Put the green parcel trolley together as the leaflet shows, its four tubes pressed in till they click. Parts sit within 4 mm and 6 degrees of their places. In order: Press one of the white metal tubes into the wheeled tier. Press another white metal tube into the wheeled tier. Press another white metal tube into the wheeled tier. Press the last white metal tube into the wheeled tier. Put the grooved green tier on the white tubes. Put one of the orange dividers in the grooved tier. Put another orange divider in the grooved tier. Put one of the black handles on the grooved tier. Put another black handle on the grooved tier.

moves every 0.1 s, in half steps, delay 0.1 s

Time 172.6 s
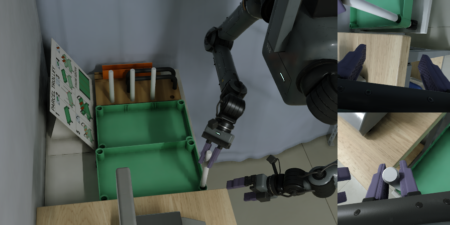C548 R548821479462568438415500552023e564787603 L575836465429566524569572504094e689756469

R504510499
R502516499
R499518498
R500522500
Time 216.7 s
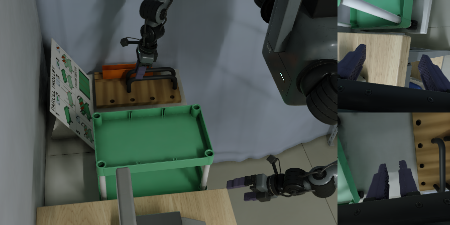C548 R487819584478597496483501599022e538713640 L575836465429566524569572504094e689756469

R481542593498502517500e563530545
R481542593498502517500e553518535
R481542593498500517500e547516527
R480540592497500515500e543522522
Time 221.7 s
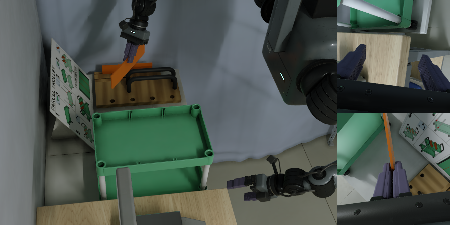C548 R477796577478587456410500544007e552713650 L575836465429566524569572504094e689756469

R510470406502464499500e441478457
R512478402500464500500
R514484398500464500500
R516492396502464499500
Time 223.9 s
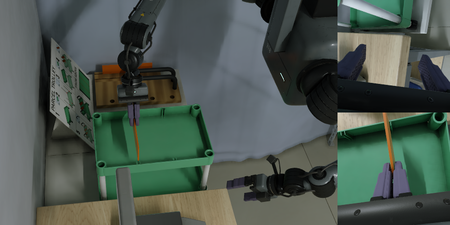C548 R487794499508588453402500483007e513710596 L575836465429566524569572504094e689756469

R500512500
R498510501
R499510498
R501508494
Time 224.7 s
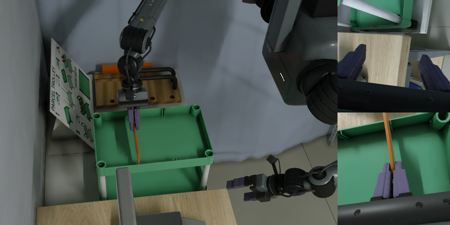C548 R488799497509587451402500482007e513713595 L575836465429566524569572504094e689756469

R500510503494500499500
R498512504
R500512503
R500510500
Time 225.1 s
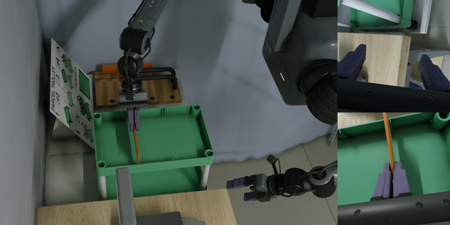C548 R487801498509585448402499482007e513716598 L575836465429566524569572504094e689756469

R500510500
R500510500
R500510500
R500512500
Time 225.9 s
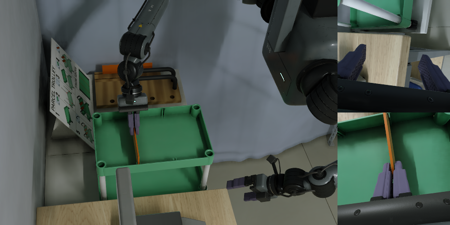C548 R488806498509585448402499482007e513719597 L575836465429566524569572504094e689756469

R500506500
hold
hold
R500502503500500500515
R500500503
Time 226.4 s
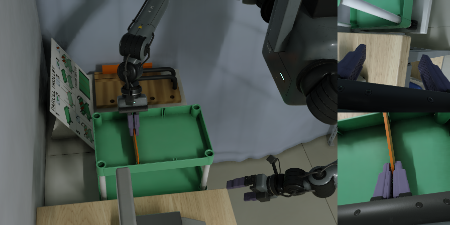C548 R487807498509585448402499482007e513719597 L575836465429566524569572504094e689756469

hold
hold
hold
hold
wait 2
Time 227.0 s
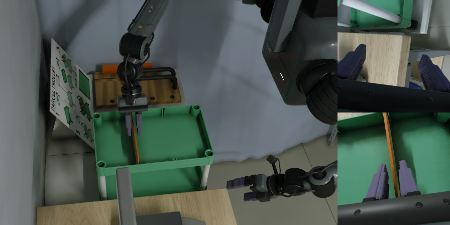C548 R487807499509585448402499482022e513719597 L575836465429566524569572504094e689756469

R496480518
R494462541
R489454567
R490458584
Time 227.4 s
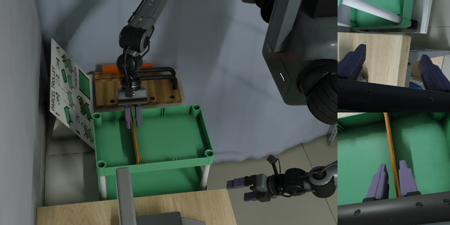C548 R486801505508585448402499482022e514716601 L575836465429566524569572504094e689756469

R492474597499510498500
R493492605497520500500e545494594
R492506607494524499500e553500593
R490510607494528499500
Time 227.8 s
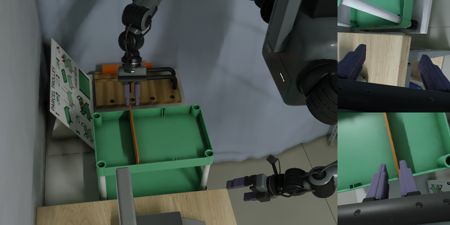C548 R484797524505585447401499490022e522713619 L575836465429566524569572504094e689756469

R490518607494532499500
R488526605494534499500
R490532604493534501500
R489536603494534502500
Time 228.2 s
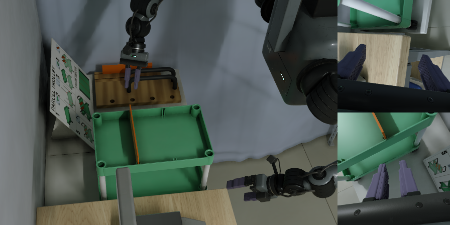C548 R482801550490582443401499516022e536715638 L575836465429566524569572504094e689756469

R489538600494536502500
R489540597494536502500
R491542596494536502500
R490542594492536503500
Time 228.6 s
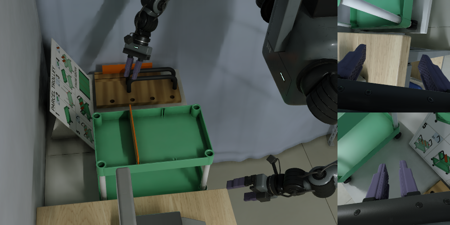C548 R480809569476579444408499539022e550719649 L575836465429566524569572504094e689756469

R490544594494538505500
R490544594495538504500
R491544593495536504500
R491544596495536506500
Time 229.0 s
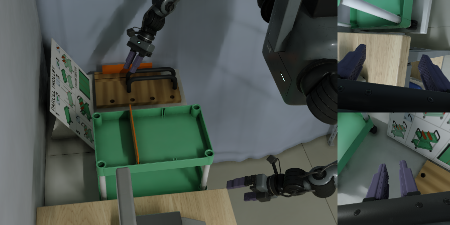C548 R477819593457575451425500566022e561721655 L575836465429566524569572504094e689756469

R492544597495536506500
R492546600497536505500
R490546601497536505500e503510500
R490546601498536507500e498514497
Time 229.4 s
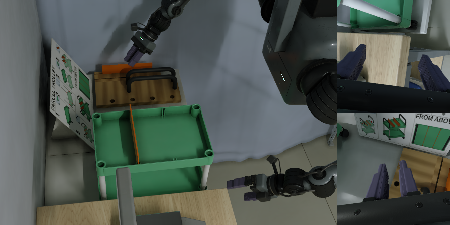C548 R475829614442572462445500584022e565723656 L575836465429566524569572504094e689756469

R490546601498536507500e489520493
R493550602497534505500
R493550602498532507500
R495556598499528506500
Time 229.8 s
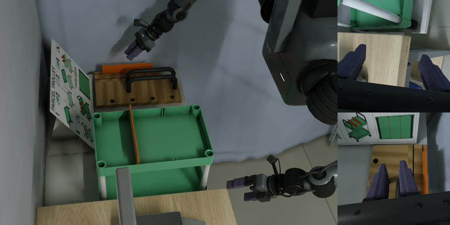C548 R473839634432569475466500594022e563728655 L575836465429566524569572504094e689756469

R493570582501524504500
R490582561500518503500
R490586536
R490582516
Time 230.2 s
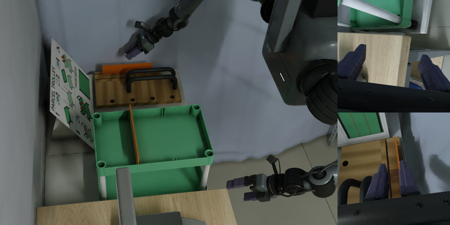C548 R471855654426566488484500599022e558741648 L575836465429566524569572504094e689756469

R488572504
R488560497
R490544497
R496532498
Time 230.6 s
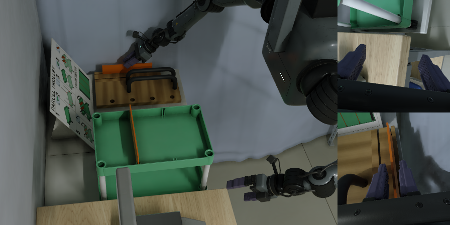C548 R469868654426566487484500599022e555761635 L575836465429566524569572504094e689756469

R500516500e506534465
hold
hold
hold
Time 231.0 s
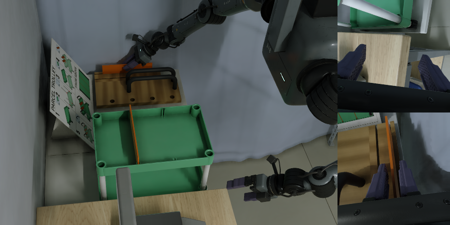C548 R469872654426566488484500599022e557770627 L575836465429566524569572504094e689756469

R500502500500502500478
hold
hold
hold
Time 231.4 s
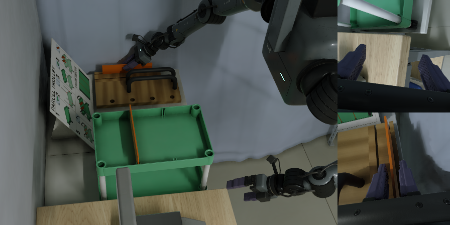C548 R468873654426566489485500599022e557770627 L575836465429566524569572504094e689756469

hold
hold
R499496498
R497476500
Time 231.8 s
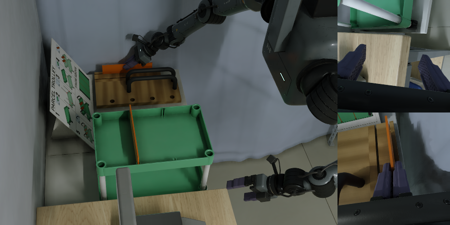C548 R468873654426566489485500599007e557770627 L575836465429566524569572504094e689756469

R497452502e478416563
R499426506
R502408503
R503398498500498500500
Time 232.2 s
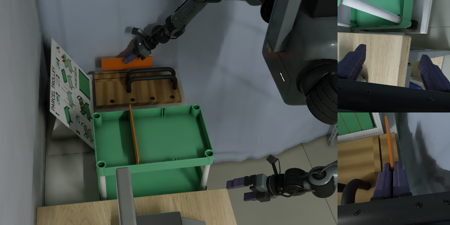C548 R468861654426566489485500599007e553753639 L575836465429566524569572504094e689756469

R503394490
R508398468500490500500
R516408442499478498500
R521424423499472498500
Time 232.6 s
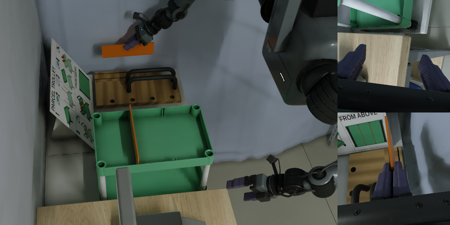C548 R470839650426566486481499598007e560730653 L575836465429566524569572504094e689756469

R524434410500468500500
R526440403500466500500
R529444401499466498500
R531444403499464498500
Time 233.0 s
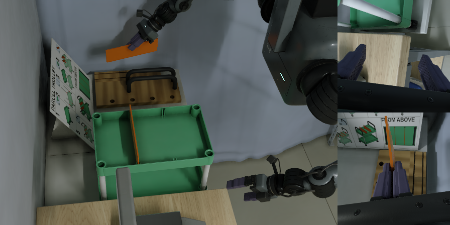C548 R475826633431567472462499592007e571721659 L575836465429566524569572504094e689756469

R531444403500462500500
R529446404500462500500
R530448405500462500500
R529446407500460500500
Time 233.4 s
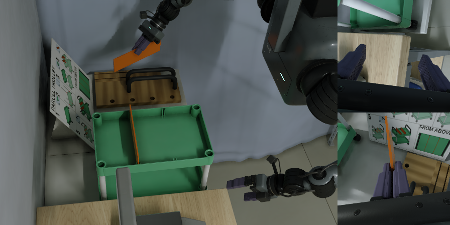C548 R483813610443567453436499577007e578717661 L575836465429566524569572504094e689756469

R530448408500462497500
R531448410500462497500
R529448411500462500500
R531450410500462500500
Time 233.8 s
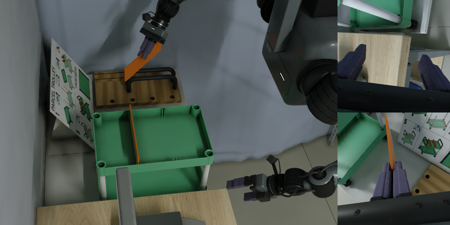C548 R490801590459568439417500555007e579716661 L575836465429566524569572504094e689756469

R533456409502462499500
R533462403502462499500
R532470399502464499500
R533478396500464500500e432500477
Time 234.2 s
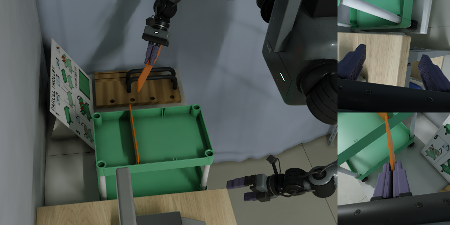C548 R497793572476569432406499533007e572716659 L575836465429566524569572504094e689756469

R533484396500464500500e421494470
R533490396500466500500e415498462
R532496394502468499500
R533498393502470499500
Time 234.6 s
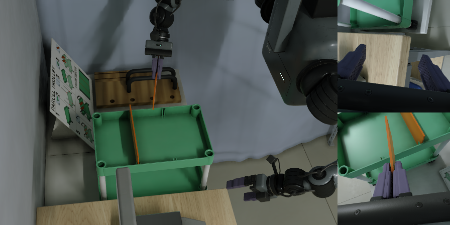C548 R505789546497569428400500504007e555716652 L575836465429566524569572504094e689756469

R532500394500472500500
R528502397500478500500
R527502395500486500500
R527502398
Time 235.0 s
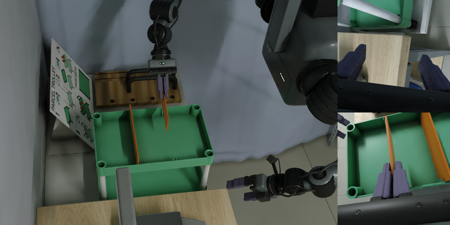C548 R512790522511570430401500485007e537718639 L575836465429566524569572504094e689756469

R525502402e443512427
R519512424e458512439
R511524453e474516457
R506522478
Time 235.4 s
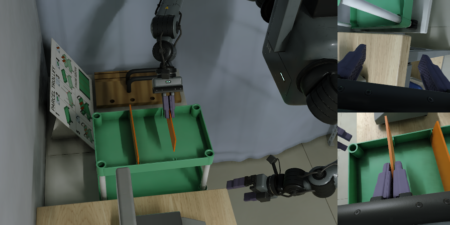C548 R517792503512570430401500483007e525720624 L575836464429566524569572504094e689756469

hold
hold
hold
hold
R500500500
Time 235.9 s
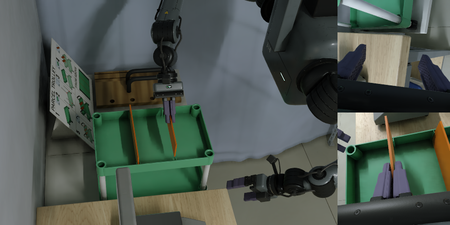C548 R517794502512570429401500483007e524722621 L575836465429566524569572504094e689756469

R502504499
R500508497
R500510497
R500510500
R501510502
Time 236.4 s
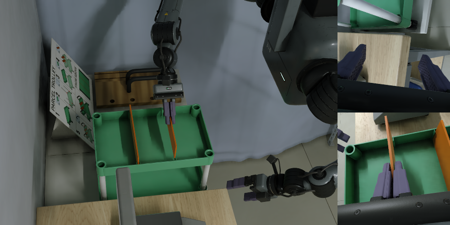C548 R517795501512570429401500484007e524723621 L575836465429566524569572504094e689756469

R502510499
R501508494
R501506494499500498500
R500506497496500498500
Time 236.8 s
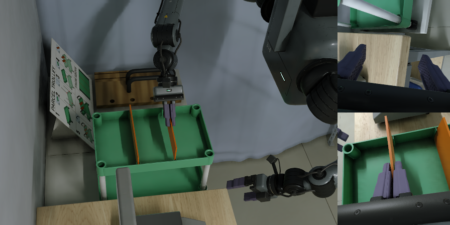C548 R518797501512570429401500483007e523724620 L575836465429566524569572504094e689756469

R500508503494500499500
R500510503493500501500
R500510503494500499500
R500510503
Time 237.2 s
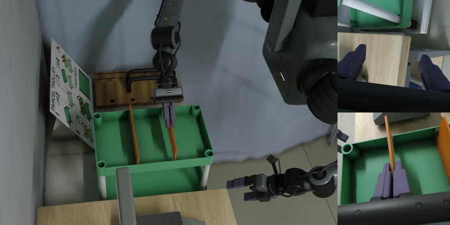C548 R517799501512567427401500483007e524726621 L575836465429566524569572504094e689756469

R500510503
R498512501
R500512500
R500510500
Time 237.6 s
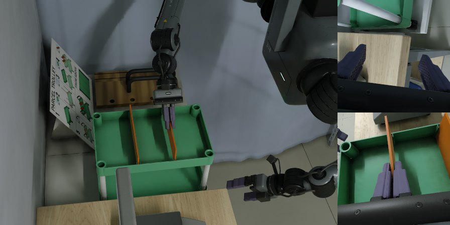C548 R517802501513566426401500483007e525728622 L575836465429566524569572504094e689756469

R500510500
R500512500
R500512500
R500510500
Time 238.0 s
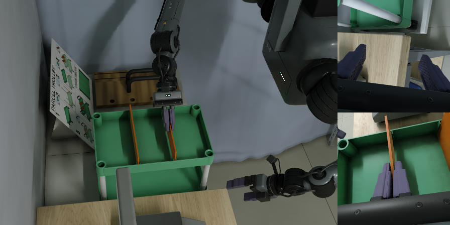C548 R517804501513566426401500483007e525729621 L575836465429566524569572504094e689756469

R500508500
R500508500
R500506500
R500504500
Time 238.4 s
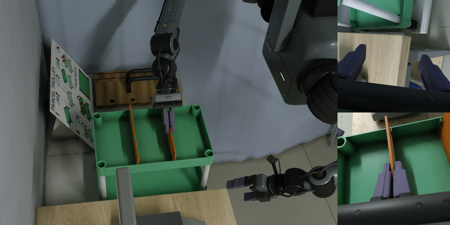C548 R517806501513566426401500483007e525730621 L575836465429566524569572504094e689756469

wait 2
R498500501500500500515
hold
R498502501501500502500
hold
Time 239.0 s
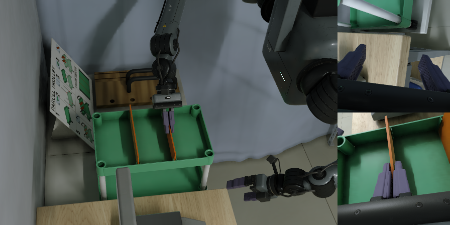C548 R517807501513566426401500483007e525731621 L575836465429566524569572504094e689756469

hold
hold
hold
hold
R499480518500500500518
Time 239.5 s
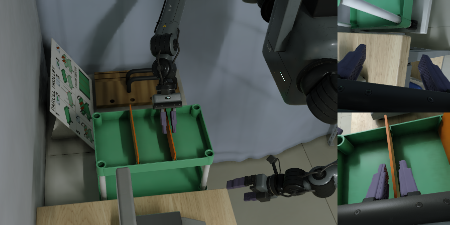C548 R517807502512567426401500483022e525731621 L575836465429566524569572504094e689756469

R495460539
R490454566
R487458584500502500500
R485474598500512500500
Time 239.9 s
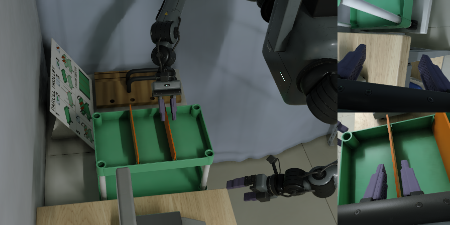C548 R516799512512567426401499484035e529726628 L575836465429566524569572504094e689756469

R484492604499524498500
R486506602499530498500
R484512599500534500500
R483516595500536500500
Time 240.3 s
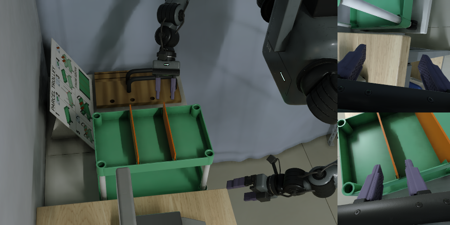C548 R512798535498566425400500502040e546722646 L575836465429566524569572504094e689756469

R485522591500538500500
R487526584500538500500
R487530581500536500500
R486532579500536500500
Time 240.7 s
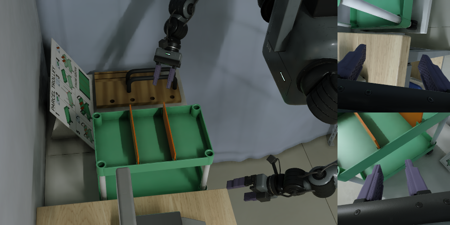C548 R509803554477566429405500530040e564720656 L575836465429566524569572504094e689756469

R486534577500536500500
R488536575500536500500
R488538575500538500500
R489540574500538500500
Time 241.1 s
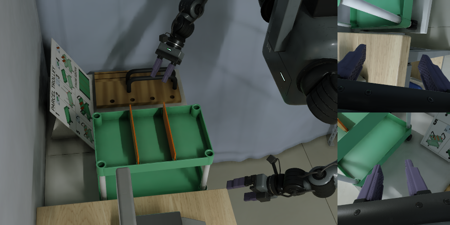C548 R506810571459566438417500555040e574718660 L575836465429566524569572504094e689756469

R491540573498536501500
R489540574498536501500
R489542577500538500500
R490544579500538500500
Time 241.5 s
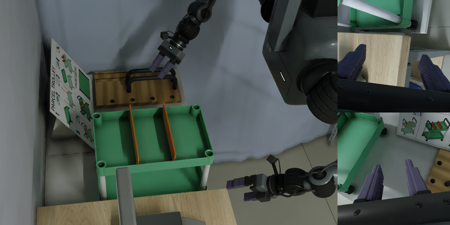C548 R503819588443566451435500576040e578718661 L575836465429566524569572504094e689756469

R490544579501536502500
R492544580501536502500
R491546583500536500500
R492554587500538500500
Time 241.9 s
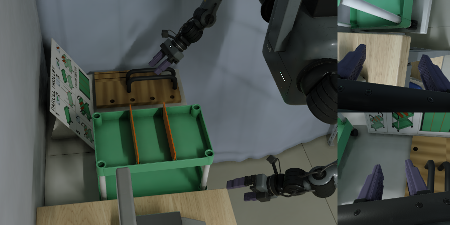C548 R501829605431566469459500591040e577720660 L575836465429566524569572504094e689756469

R492560587500536500500
R492572575500528500500
R491582560500520500500
R490584536500512500500
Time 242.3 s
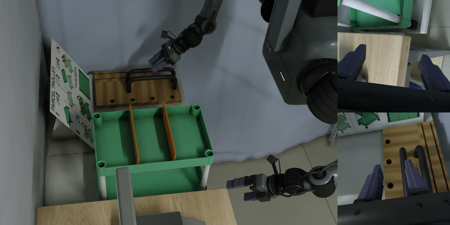C548 R499843623426566486481501598040e572727658 L575836465429566524569572504094e689756469

R488580514
R488568501
R490556497
R493542501e477534477
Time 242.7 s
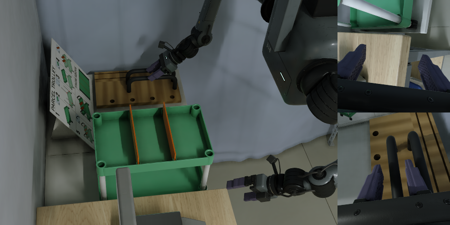C548 R497860626425566488485501599040e564740651 L575836465429566524569572504094e689756469

R494528499
R494514499
hold
hold
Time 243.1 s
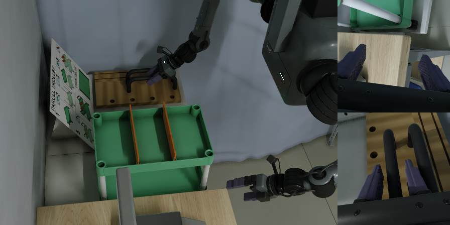C548 R496865626425566488485501599040e561746648 L575836465429566524569572504094e689756469

hold
R500500500500500500460
hold
hold
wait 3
